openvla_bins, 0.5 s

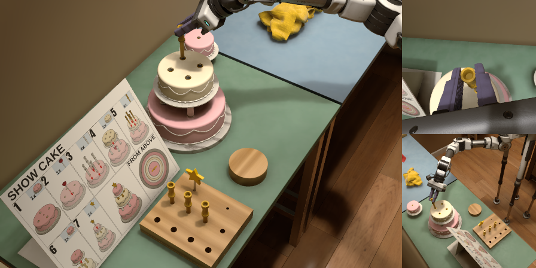R -51 -271 1444, -73 32 60, 23 -71 66, 18. Base. Camera 1199, -1 -67 -75

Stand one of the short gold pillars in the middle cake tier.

128 154 156 128 128 128 30 128 128 128
